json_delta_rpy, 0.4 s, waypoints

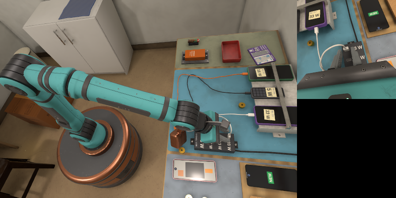R 841 -237 874, 62 -14 -77, -22 -98 0, 28. Camera 690 -446 1568, -17 52 -84, 97 -7 -24

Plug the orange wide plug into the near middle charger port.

{"arm": {"position": {"x": -63.1, "y": 30.2, "z": 32.7}, "rotation": {"roll": -9.7, "pitch": 8.2, "yaw": 10.5}}}
